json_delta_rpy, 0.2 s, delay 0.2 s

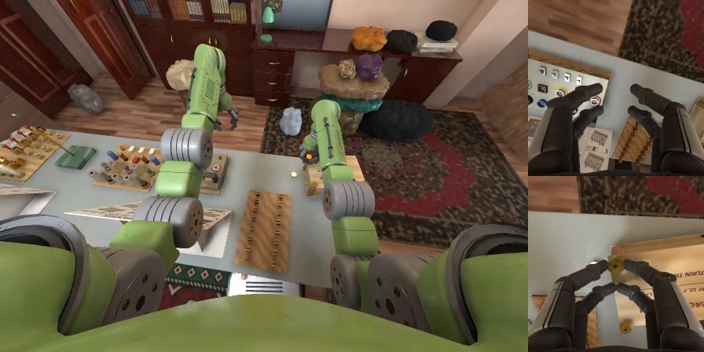R 589 -196 112, 0 0 -100, -6 -100 0, 18, tips 19 -17 147, 18 17 147, -18 7 143, -18 -7 143. L 682 176 223, 0 0 -100, 13 -99 0, 38, tips 19 27 147, 18 -27 147, -18 -27 146, -18 27 146. Base. Camera 104 1 753, 52 1 -85, 2 -100 0

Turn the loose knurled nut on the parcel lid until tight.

{"right": {"position": {"x": 0.6, "y": 0.1, "z": 0.8}, "rotation": {"roll": -0.1, "pitch": 0.0, "yaw": -0.3}, "grip": 0.03, "thumb": {"thumb_x": -0.2, "thumb_y": -1.9, "thumb_z": 1.2}, "index": {"index_x": 0.0, "index_y": 2.7, "index_z": 1.6}, "middle": {"middle_x": 0.0, "middle_y": 0.4, "middle_z": 1.1}, "ring": {"ring_x": 0.0, "ring_y": -1.0, "ring_z": 0.9}}}
